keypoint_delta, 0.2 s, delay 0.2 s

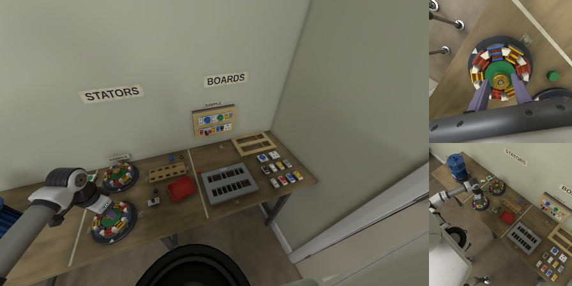R -396 572 229, -1 100 0, -95 -1 32, 42. Base. Camera 647, 0 68 73, 100 0 0

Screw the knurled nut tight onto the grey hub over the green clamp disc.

R500500500462500513538501487
